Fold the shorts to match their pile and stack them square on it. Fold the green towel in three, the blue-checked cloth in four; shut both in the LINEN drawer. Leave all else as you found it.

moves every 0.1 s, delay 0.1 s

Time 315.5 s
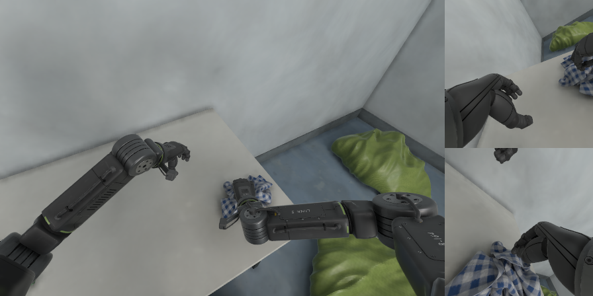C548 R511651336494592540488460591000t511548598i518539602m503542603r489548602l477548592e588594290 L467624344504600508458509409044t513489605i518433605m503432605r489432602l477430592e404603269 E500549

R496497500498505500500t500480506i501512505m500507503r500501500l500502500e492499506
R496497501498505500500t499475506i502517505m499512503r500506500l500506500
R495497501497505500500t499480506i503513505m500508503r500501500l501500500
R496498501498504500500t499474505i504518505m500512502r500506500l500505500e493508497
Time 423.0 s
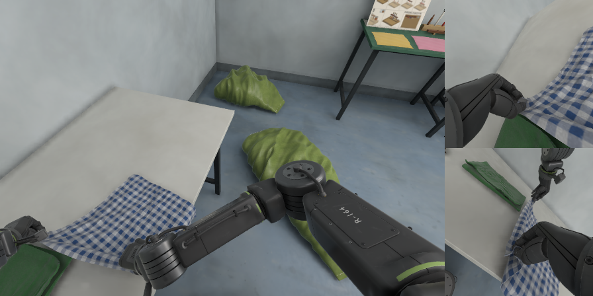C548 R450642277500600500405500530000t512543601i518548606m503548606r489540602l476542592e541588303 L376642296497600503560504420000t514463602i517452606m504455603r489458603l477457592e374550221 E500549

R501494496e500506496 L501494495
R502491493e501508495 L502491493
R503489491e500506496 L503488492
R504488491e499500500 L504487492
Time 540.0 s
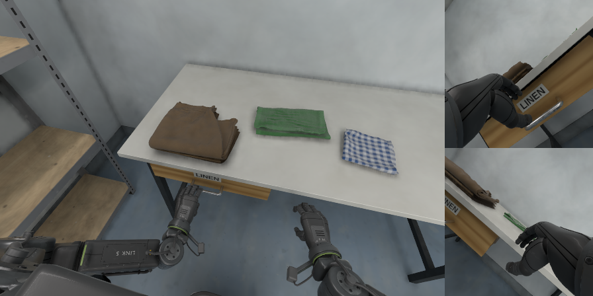C548 R552638307495585553506447585039t512514605i517565605m503566605r489565602l477567592e613599219 L479656333517567572485574434040t513487604i518434605m504434606r489434602l477432592e404607272 E514549

L508524519t499500500i500501500
L507523519
L507522520
L505519518t500501500
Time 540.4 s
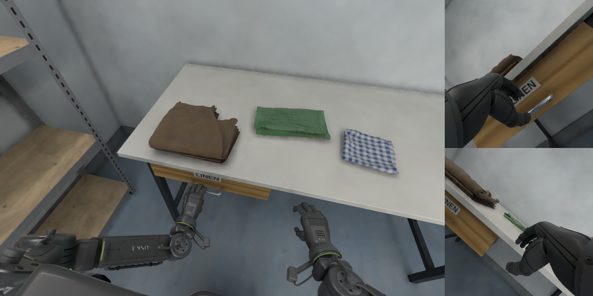C548 R552638307495585553506447585039t512514605i517565605m503566605r489565602l477567592e613599219 L482665340517566573485575435034t513484604i518437605m504436605r489435602l476434592e412611275 E514549

L505516517
L503513513
L502509510
hold
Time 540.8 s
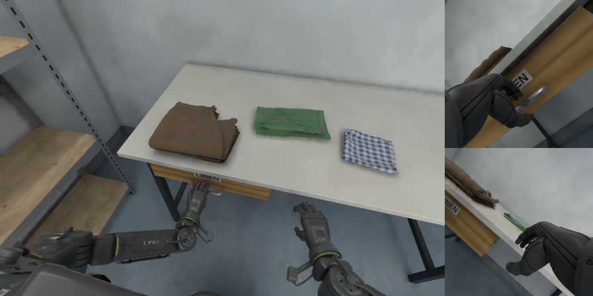C548 R552638307495585553506447585039t512514605i517565605m503566605r489565602l477567592e613599219 L484672347518567573485575435035t512485604i518437605m504436605r489435602l476434592e418614278 E514549

L500501502
L500500500
hold
hold
hold
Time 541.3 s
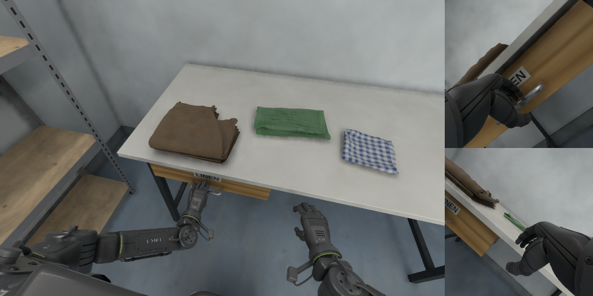C548 R552638307495584553506447585039t512514605i517565605m503566605r489565602l477567592e613599219 L484673349517567572485574435035t512485604i518437605m504436605r489435602l476434592e420614278 E514549

Lr500502500l500502500
Lt500495500i500502500m500502500
Lt500498500r500503500l500503500
Lt501494500i500503500r500503500
Lt501483496i500509499m500505499
L500500500t500498500i500501500m500501500
Lt500492498i500505499m500505499r500502500l500503500
Lt499507502i500499501m500501500
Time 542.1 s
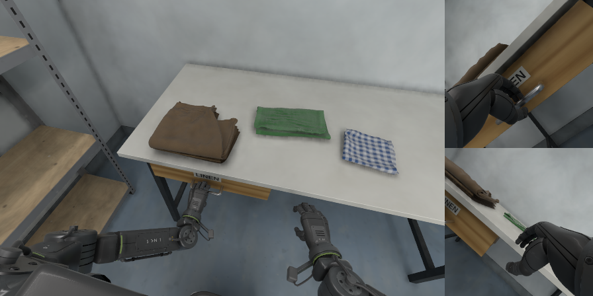C548 R552638307495584553506447585039t512514605i517565605m503566605r489565602l477567592e613599219 L484674349517567572485574435018t513473603i518443605m504441605r489440602l476437592e420614278 E514549

hold
Lt500505502r500503500l501503500
Lt501494499i500503499m500502500
Lt500498500i500502500l500502500
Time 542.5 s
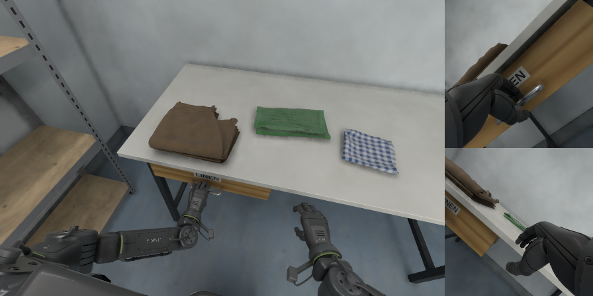C548 R552638307495584553506447585039t512514605i517565605m503566605r489565602l477567592e613599219 L484674349517567572485574435023t512478605i518443606m504442605r489442602l477440592e420614278 E514549

Lt500494499i500504500m500501500
Lt501487496i500508498m500503499r500503500l500503500
L500500500t500500501i500502500m500503500
Lt501494498i500504499
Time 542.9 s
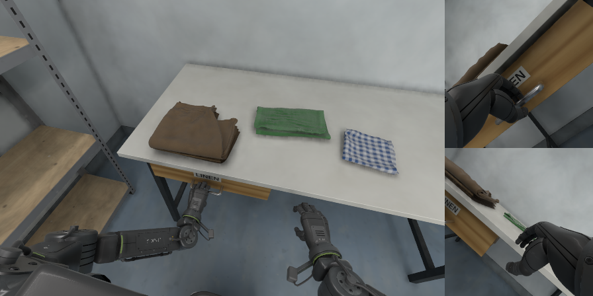C548 R552638307495584553506447585039t512514605i517565605m503566605r489565602l477567592e613599219 L484674349517567572485574435012t513471603i518448605m504444605r489444602l477443592e420614278 E514549

Lt502485494i500507498m500504499r500505500l500505500
Lt500504501i500498501m500501501r501500500l500501500
Lt499506502m500499501r500503500l500503500
Lt500497499i500501500m499500500r500504500l500503500
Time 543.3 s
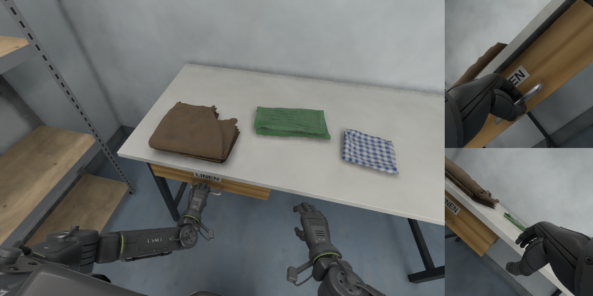C548 R552638307495585553506447585039t512514605i517565605m503566605r489565602l477567592e613599219 L484674349517567572485574435004t513467603i518452604m504448604r489449602l477447592e420614278 E514549

Lt502483494i500509497m500505498r500501500l500501500
Lt502481492i499511496l500499500
Lt503478489i499511495m500506498r500503500l500503500
Lt504472483i499515493m500506497
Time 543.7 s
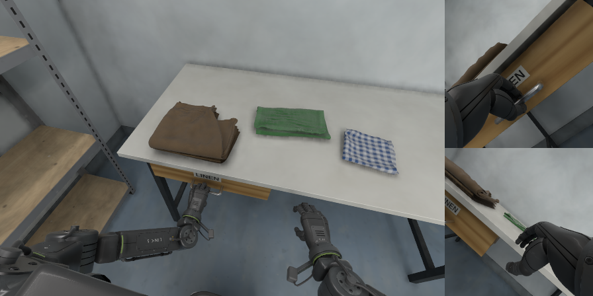C548 R552638307495585553506447585039t512514605i517565605m503566605r489565602l477567592e613599219 L484674349517567572485574435001t513466603i518453604m504451604r490450602l477448592e420614278 E514549

L500498500t504471482i500516492l501502500
Lt505470481m501504498l501503499
Lt505469480i500517492m501505498r500502499l501504499
hold
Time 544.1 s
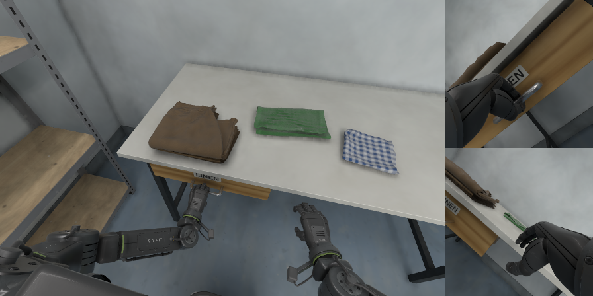C548 R552638307495585553506447585039t512514605i517565605m503566605r489565602l477567592e613599218 L484675349517567572484574435000t513463602i515456603m504455602r489453603l477449592e421614278 E514549

Lt505469480r500502500
Lt505468479i499516491r500502500
Lm500503499l500504499
hold
Li499516492r501506497
hold
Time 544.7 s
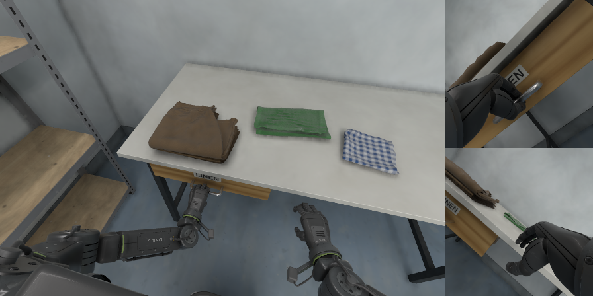C548 R552638307495585553506447585039t512514605i517565605m503566605r489565602l477567592e613599218 L484675349517567572484574435000t513463602i517457603m504457602r489457602l477450592e421614278 E514549

hold
L499496496r501504498
L499496495l501504499
L498496492
L497496490i499517491m499502499
L497496487
L497496485
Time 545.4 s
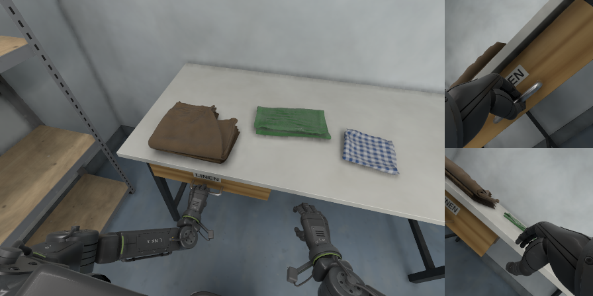C548 R552638307495585553506447585039t512514605i517565605m503566605r489565602l477567592e613599218 L484675348517567572484574435000t513463602i517456604m504457602r490456602l477450592e420614277 E514549

L496496483
L496496482
L495496480
L495496478
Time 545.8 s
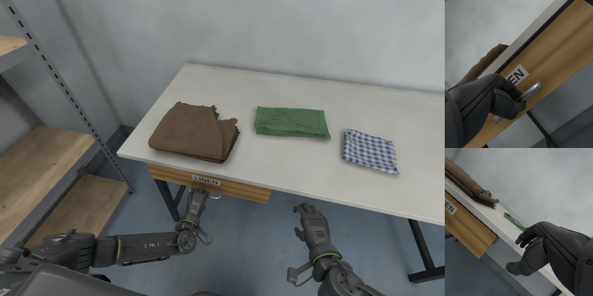C548 R552638307495585553506447585039t512514605i517565605m503566605r489565602l477567592e613599218 L483675344517567572484574435000t514463602i518456604m503457602r490456602l477449592e418614275 E514549

L494496475
L494496473
L493496471
L493496470e490497491
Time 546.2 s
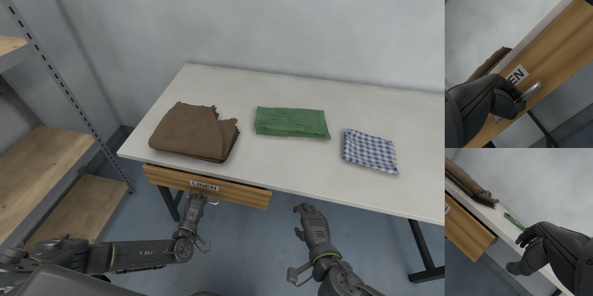C548 R552638307495585553506447585039t512514605i517565605m503566605r489565602l477567592e613599218 L482675338517567572484574435000t514463602i518456604m503457602r490456602l477449592e416614272 E514549

L493496469
L492496468e489498485
L492496467e489500479
L492496466e489500477
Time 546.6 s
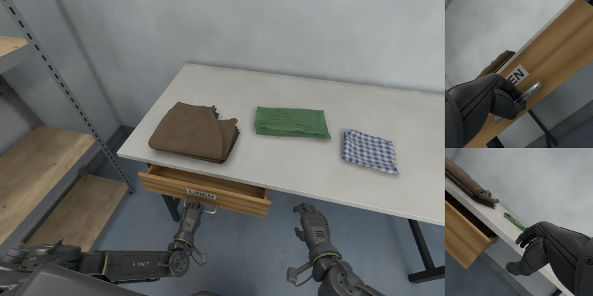C548 R552638307495585553506447585039t512514605i517565605m503566605r489565602l477567592e613599218 L480675329517567572484574435000t514463602i518456604m503457602r490456602l477449592e413614269 E514549

R500499498 L492496466m501501500l500505499e490500476
L492496466e490500475
L492496467e491500473
L493496468e492499472
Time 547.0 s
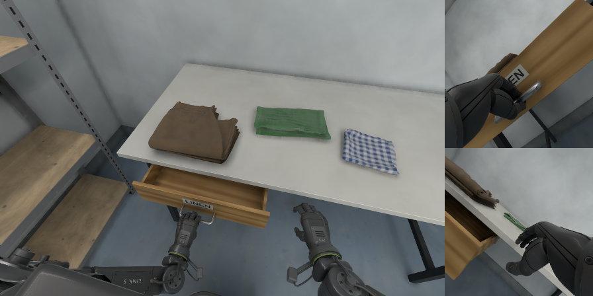C548 R552638307495585553506447585039t512514605i517565605m503566605r489565602l477567592e613599218 L477675320517567572484574435000t514463602i518456604m504457603r490456602l477450592e410614261 E514549

L493496470e493499472
L493496471e494498474
L493496472e494498478
L494496474e495497479
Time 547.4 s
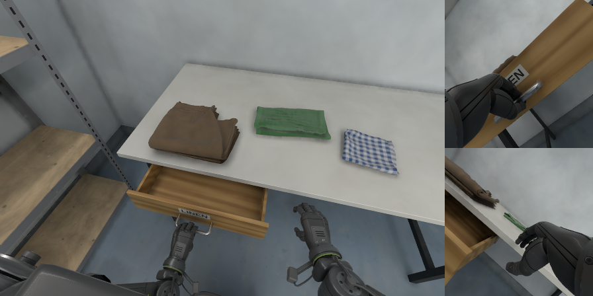C548 R552638307495585553506447585039t512514605i517565605m503566605r489565602l477567592e613599218 L475675311517567572484574435000t514463602i518456604m504457603r490456602l477450592e408614253 E514549

L495496476e495497480
L495496477e496497482
L495496480
L496496482
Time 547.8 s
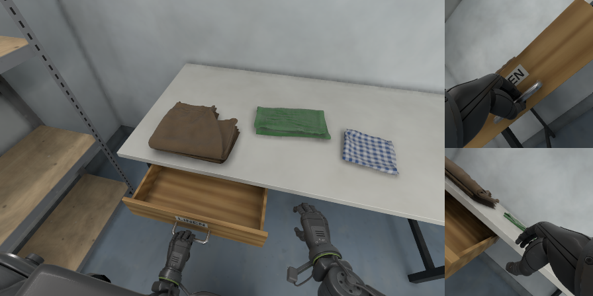C548 R552638307495585553506447585039t512514605i517565605m503566605r489565602l477567592e613599218 L474675305517567572484574435000t514463602i518456604m504457603r490456602l477450592e407613247 E514549

L497496486t504469480m500502499l501506498
L498496489
hold
hold
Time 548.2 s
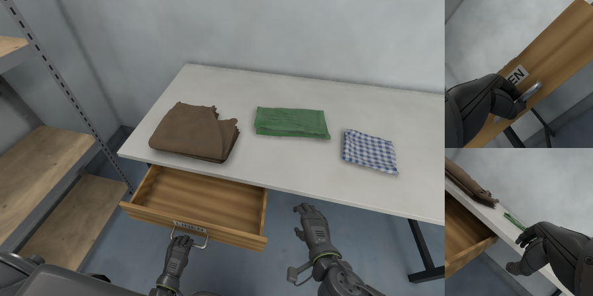C548 R552638307495585553506447585039t512514605i517565605m503566605r489565602l477567592e613599218 L473675302517567572484575435000t514463602i518456604m504457603r490456602l477450592e406613245 E514549

hold
L499498492
L498499491e500499490
L498499488e500499487
L497498486t504468479i498518490m500502499e499498485
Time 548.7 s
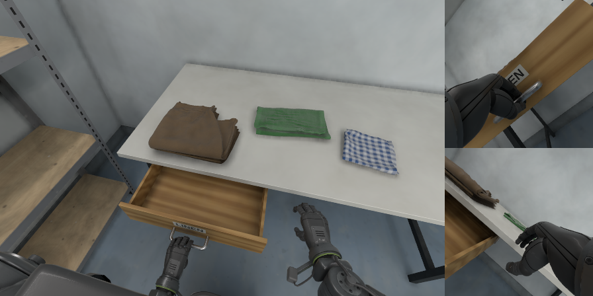C548 R552638307495585553506447585039t512514605i517565605m503566605r489565602l477567592e613599218 L473675301517566573484575435000t514463602i518456604m504457603r490456602l477450592e407613244 E514549

L496498484
L496498482
L495498480
L495498478e497496485
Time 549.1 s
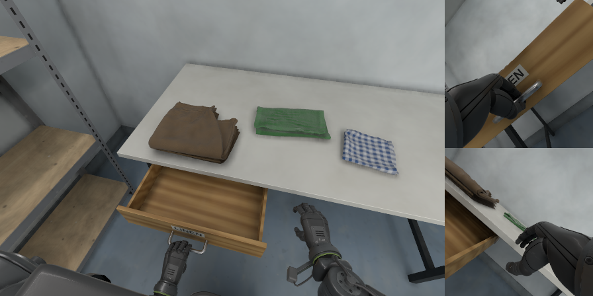C548 R552638307495585553506447585039t512514605i517565605m503566605r489565602l477567592e613599219 L472675297517567573484575435000t513463602i518456604m504457603r490456602l477449592e406613241 E514549

L495498478e498496483
L495498478e498496482
L495498478e498495483
L495498477e498495483
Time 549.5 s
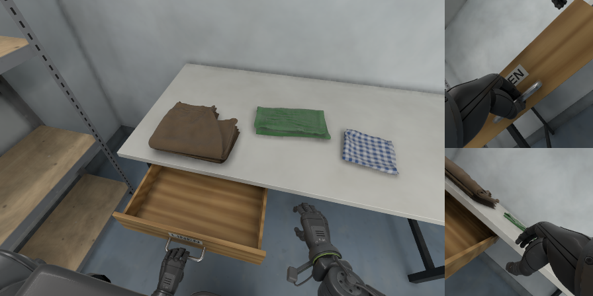C548 R552638307495585553506447585039t512514605i517565605m503566605r489565602l477567592e613599219 L471675292517567573484575435000t513463602i518456604m504457603r490456602l477449592e406612236 E514549

L495498478e499495483
L495498480e499495484
L496498482e500495484
L496498484t505469480e500496485
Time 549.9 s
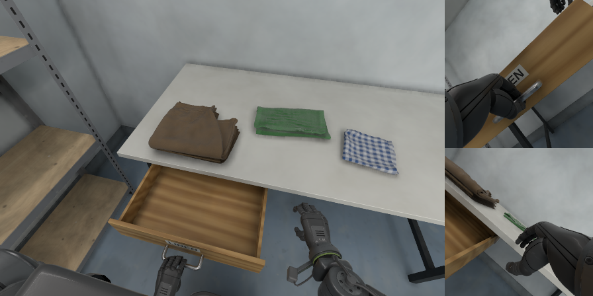C548 R552638307495585553506447585039t512514605i517565605m503566605r489565602l477567592e613599219 L469675286517567573484575435000t513463602i518456604m504457603r490456602l477449592e406610231 E514549

L497498485e500496486
L497498487e501496488
hold
hold
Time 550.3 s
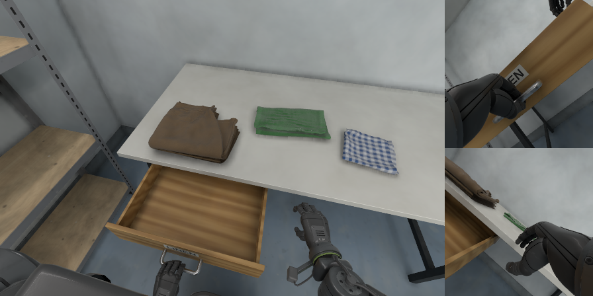C548 R552638307495585553506447585039t512514605i517565605m503566605r489565602l477567592e613599219 L469675284518567573484575435000t513463602i518456604m504457603r490456602l477449592e406609227 E514549

hold
L498498491
L497498489
L497498486
L497498486
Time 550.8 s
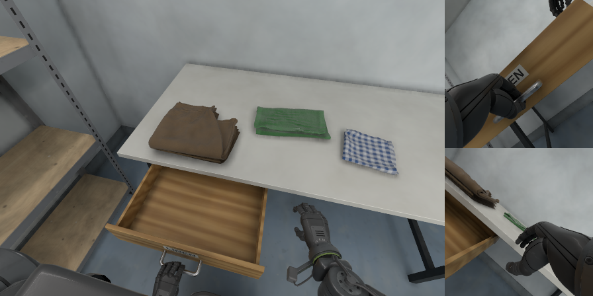C548 R552638307495585553506447585039t512514605i517565605m503566605r489565602l477567592e613599219 L468675283517567573484575435000t513463602i518456604m504457603r490456602l477449592e406609227 E514549

L497498487
L497498488
hold
hold
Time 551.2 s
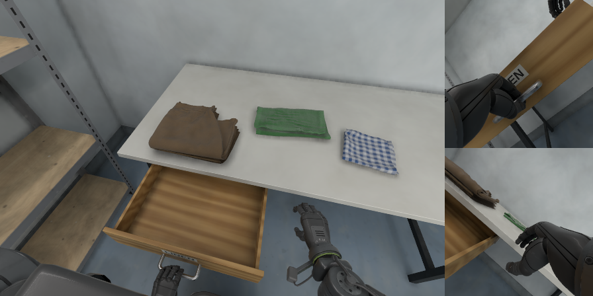C548 R552638307495585553506447585039t512514605i517565605m503566605r489565602l477567592e613599219 L468675280518567572484575435000t513463602i518456604m504457603r490456602l477449592e406609226 E514549

hold
hold
L498498491
L498498489e501497489
L497498487e501496486
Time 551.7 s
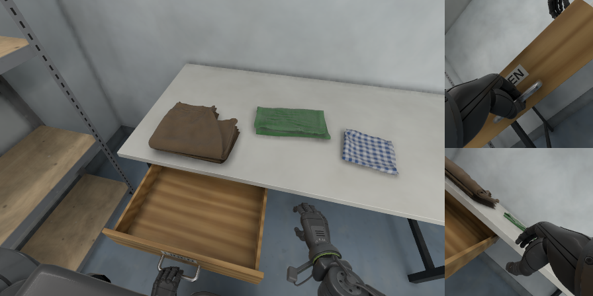C548 R552638307495585553506447585039t512514605i517565605m503566605r489565602l477567592e613599219 L468675279518567573484575435000t513463602i518456604m504457603r490456602l477449592e406608225 E514549

L497498486e502495486
L497498486e501496490
L497498487
hold
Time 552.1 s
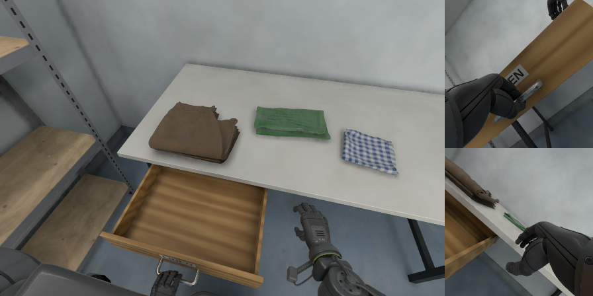C548 R552638307495585553506447585039t512514605i517565605m503566605r489565602l477567592e613599219 L467675277517567573484575435000t513463602i518456604m504457603r490456602l477449592e407608222 E514549

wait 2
L499498495t503476487i499515493m500501500r500504498l501505499
L500498496t501491497i500505498r500501499l500502500
L500498497t500501500i501500500m500499500r500499500l500499500
L500499499t500499500m500500499r501500500l500500499
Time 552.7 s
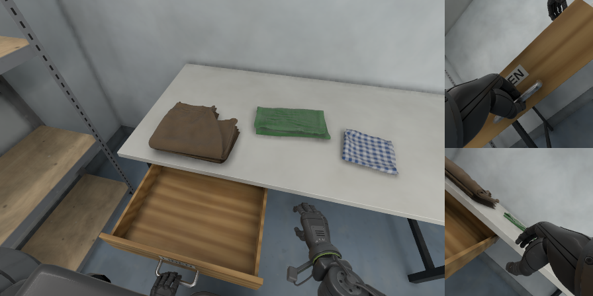C548 R552638307495585553506447585039t512514605i517565605m503566605r489565602l477567592e613599219 L467675276518567573484575435000t513464603i518455604m504457603r489455602l477449592e407607222 E514549

Lt500499499i500500499m500499499r501500500l500499500
Lt500500499i499499500m500498500r500499500l500498500
Lt500502499i500497500m500496500r500496500l500496500
Li500497500
Lm500498500
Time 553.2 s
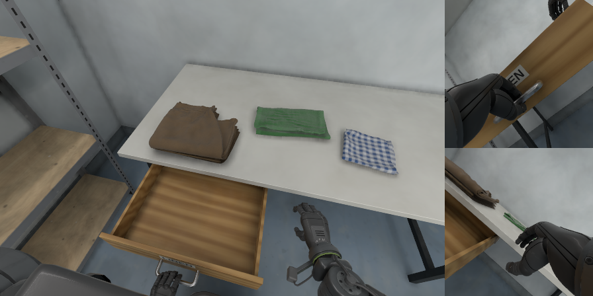C548 R552638308495584553506447585039t512514605i517565605m503566605r489565602l477567592e613599219 L467675277518567572484575435000t513466603i518453604m504454603r490453602l477446592e407607222 E514549

Lt500504500i500497500m500497501r500496500l500497500
Lt500506501i500496500m500495501r500495500l500498500
Lt500507502i500495501m500494502r500495500
Lt500507501i500495501m500494501r500495500l500498500
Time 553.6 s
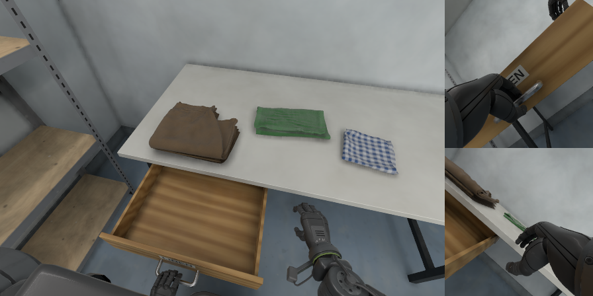C548 R552638308495584553506447585039t512514605i517565605m503566605r489565602l477567592e613599219 L467675276517567572485574435006t513469602i518450604m504451603r490449602l477443592e407607222 E514549

Lt500505501i500496501
L500499500
Lt500504500i500497500m500497500r500497500l500498500
Lt500503500i500497500l500498500
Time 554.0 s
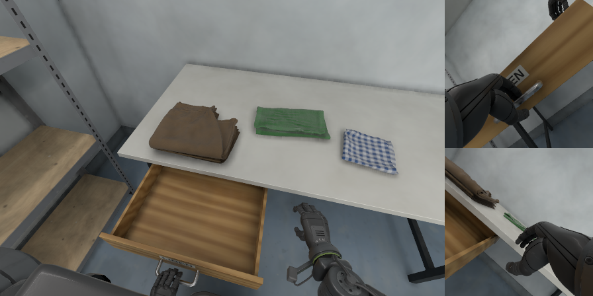C548 R552638308495584553506447585039t512514605i517565605m503566605r489565602l477567592e613599219 L467675276517567572485574435020t513477604i518444605m504444605r490443602l477441592e407607222 E514549

L500500500
hold
Lt500503500i500497500m500497500r500497500l500497500
L500499499
L500498498t500503500m500497500
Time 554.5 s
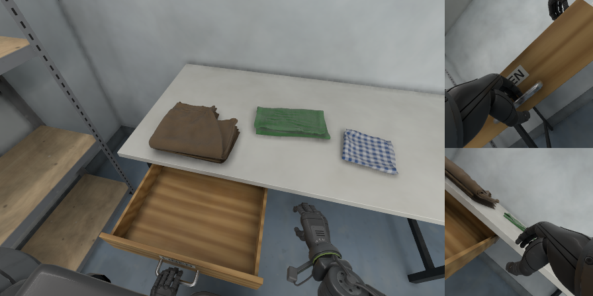C548 R552638308495584553506447585039t512514605i517565605m503566605r489565602l477567592e613599219 L467675276517567572485574435028t513481604i518440605m504440605r490439602l477438592e407607222 E514549

L498494494t500503500i500498500m500498500r500498500l500498500
L497489489t500503500i500497500m500497500r500497500l500497500
L496486485
L496485484t500502500r500498500e493488487
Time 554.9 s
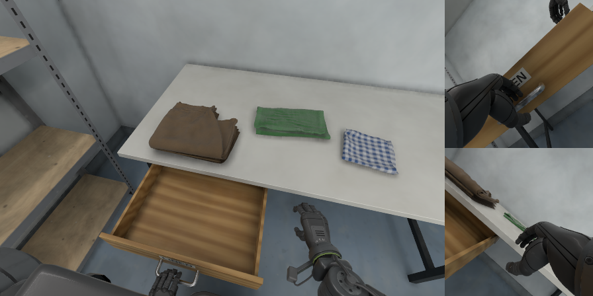C548 R552638308495584553506447585039t512514605i517565605m503566605r489565602l477567592e613599219 L467673275517567572485574435034t512484604i518437605m504437605r490437602l477435592e406606221 E514549

L496487486
L497490489
L498494493
L499497497
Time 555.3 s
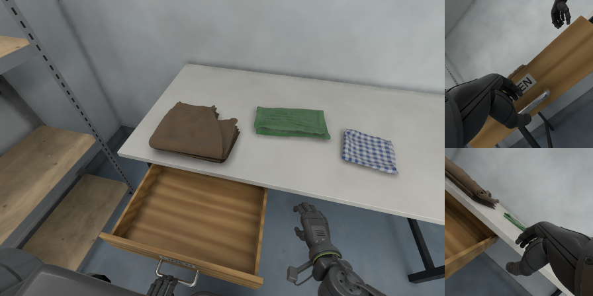C548 R552638308495584553506447585039t512514605i517565605m503566605r489565602l477567592e613599220 L466668269517567572484574435037t512486604i518436605m504436605r490435602l477434592e403602218 E514549

hold
hold
L500500500
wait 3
L501501501
hold
hold
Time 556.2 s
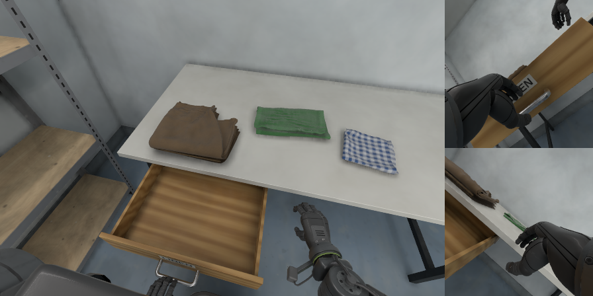C548 R552638308495584553506447585039t512514605i517565605m503566605r489565602l477567592e613599219 L466668269517567572485574435037t512486604i518436605m504436605r490435602l477434592e403601217 E514549

hold
L500499500
R500495500e500495500 L499495500e501494499
R500487500e500486500 L499487500e501486499
R500477500e500478500 L500478500e500478499
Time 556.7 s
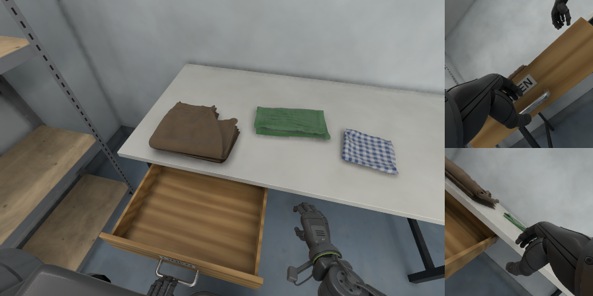C548 R552638308495584553506447585039t512514605i517565605m503566605r489565602l477567592e613599219 L466668269517567572485574435037t512486604i518436605m504436605r490435602l477434592e403601217 E514549

R500471500e501474500 L500471500e498473500
R500469500e501473500 L500469500e497472500
R500472500e501474500 L500471500e499473500
R500477500e499475500 L500477499e502476500
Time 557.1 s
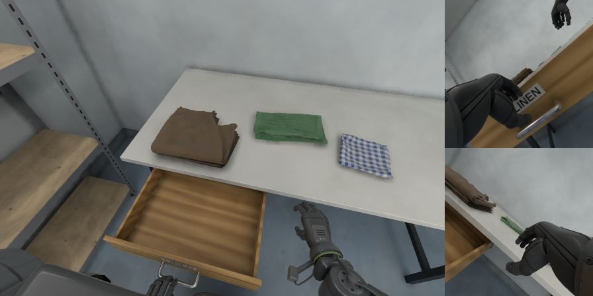C548 R552637308495584553506447585039t512514605i517565605m503566605r489565602l477567592e613599220 L466666269518567572485574435037t512486604i518436605m504436605r490435602l477434592e403601217 E514549

R500486500e498481500 L500486500e504483501
hold
hold
hold
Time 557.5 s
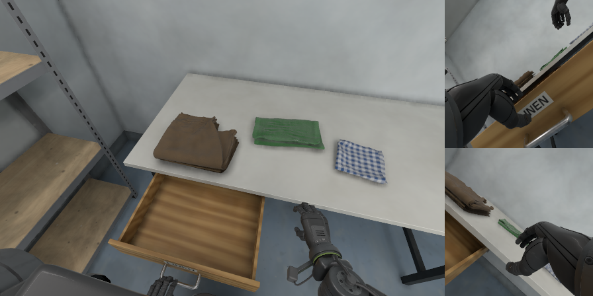C548 R552638308495584553506447585039t512514605i517565605m503566605r489565602l477567592e613599219 L466668269517567572484574435037t512486604i518436605m504436605r490435602l477434592e403602217 E514549

hold
R500499502499500500500t500498500i500502500m500501500r500502500l500502500 L500492500499499500500t500502500i500498500m500498500r500499500l499498500
R500499505498501500500t500497500i500503500m500502500r500503500l500503500 L500484501498499500500t500503500i500497500m500497500r500497500l499497500
R499500508497502500500t500497500i500503500m500503500r500504500l500503500 L501475504497500501500t500504500i500496500m500496500r500496500l500496500
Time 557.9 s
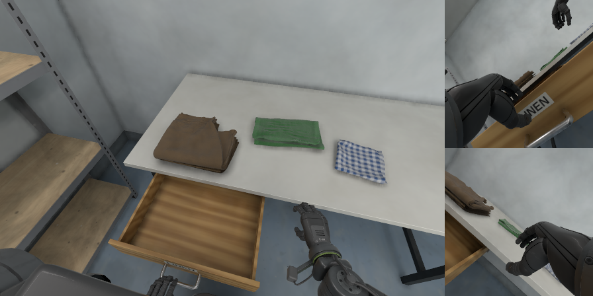C548 R552638308495585553506447585041t512513605i517566605m503566605r489566602l477568592e613599220 L466667269517567572485574435039t512487604i518435605m504435605r490435602l477433592e403601217 E514549

R499501511496502500500 L502469507496500501500
R499502511495502500500t500496500i500503500m500504500r500504500l500503500 L503469510495500501500t500504500i499496500m500496500r500496500l500497500
R499501510494502500500t500498500m500502500r500502500 L505472514494500501500t500502500i499498500m500498500r500498500
R499502508494501501500t500495500i500505500m500504500r500504500l500504499 L510477521493501500500t500505500i500495500m500495500r500495500l500496500
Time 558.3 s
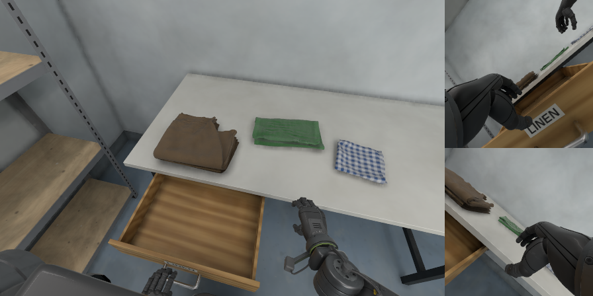C548 R552639311496587549508452587048t512509605i517569605m503570605r489571602l476572592e612601223 L467657272516572568484570430047t512491604i518431605m504430605r490430602l477428592e398596216 E514549

R498502507493501501500t500498500i500502500m500502500r501502500l500502500 L516481530491502499500t500502500i500498500m500498500r500498500l500498500
R498503506493500502500t500494500i500505500m500505500r501505500l500504499 L522484539490503498500t501506500i500495500m500494500r500495500l501498500
R498503506493500502500t500497500i500502500m500502500r500502500l501501500 L527486546490504498500t501502500i500498500m500498500r500498500l500499500
R498503505493500502500t500494500i500506500m500506500r500505500l500504498 L529487550490504498500t500506500i500494500m500494500r500494500l500495498
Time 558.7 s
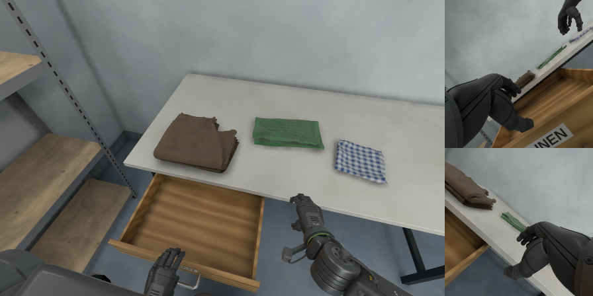C548 R552640314495591541509459591057t512505605i517574605m503574605r490575603l476577591e611602227 L472651282518579559483562423057t513495604i517426605m504426605r490426602l477425592e396595218 E514549

R498502505493500501500t500497500i500503500m500503500r500502500l500502499 L528488550490504498500t500502500i500498500m500499500r500498500l500497499
R498502505494501501500t500495500i500505500m500505500r500505500l500505498 L526488549489504500500t500505500i500495500m500495500r500495500l500495498e514529531
R498502505495501501500 L525489548488504501500t500502500i500498500m500498500r500498500l499497499e512529545
R498503505496501501500t501496500i500504500m500504500r500504500l500505498 L523490548487505503500t500505500i500496500m500495500r500496500l499496498
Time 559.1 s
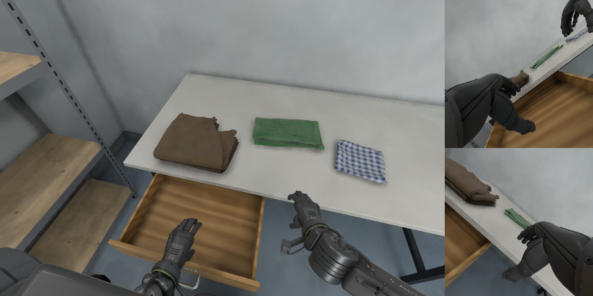C548 R551641315494594535510466594065t512500605i518578605m503578605r490578603l477577591e610602230 L481648298521584549481553417063t513499604i518422606m504423605r490422602l477422590e401604224 E514549

R498502505496500501500m500503500r500503500l500503499 L523492547487506503500t500502500i500498500m500498500r500498500l500498499
R498502504496500501500t500497500i500503500m500503500r500503500l500503499 L522492546487506504500t500504500i500496500m500496500r500496500l500496498
R498502503496500501500t500497500i500503500m500503500r500503500 L521493546488505504500t500502500i500498500m500498500r500498500l500497498
R499502503496500501500l500502499 L519493542489505503500t500503500i500497500m500497500r500497500l499496498
